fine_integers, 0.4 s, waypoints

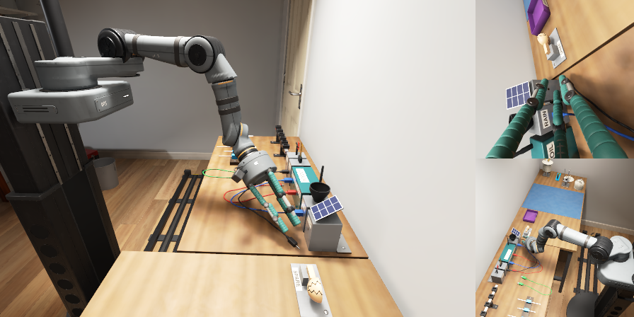R 690 -206 62, 51 -64 -57, -85 -32 -41, 29. Base. Camera 577 -666 457, -4 90 -42, 100 5 -1
69015,-20574,6176,20111,-17172,13537,2909,0,0,0

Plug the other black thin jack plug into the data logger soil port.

68986,-20586,3331,20120,-17177,13557,2906,-1,-12,-1
